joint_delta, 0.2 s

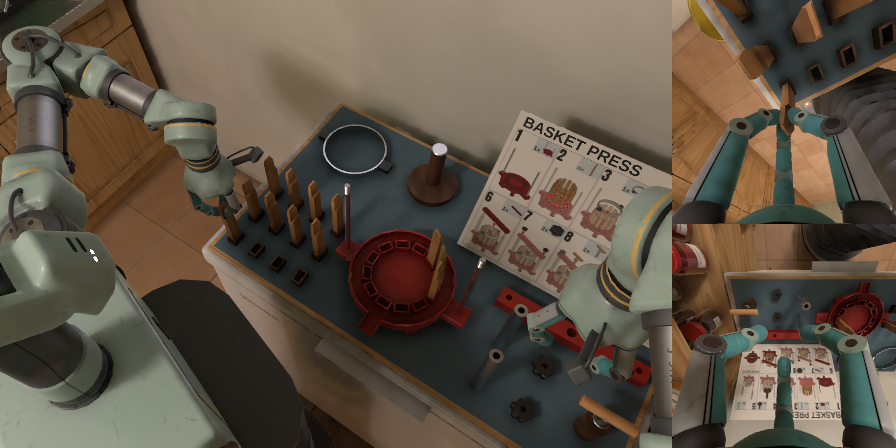R joints 121 46 -97 91 -117 132 102, 488 -285 363, 0 0 -100, 23 97 0, 44, tips 0 -30 146, 26 15 146, -26 15 147. L joints 99 73 -106 141 -125 100 -36, 309 311 125, 0 0 -100, 28 -96 0, 5, tips 0 13 148, 7 -5 147, -8 -5 147. Torso joints 408. Base. Camera 141 -289 990, 31 42 -85, 78 -63 -3

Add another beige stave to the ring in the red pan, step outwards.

Rt500501499i500501500m500500499 L504500502501503504498495t500490495i496510496m505510495 B500500500
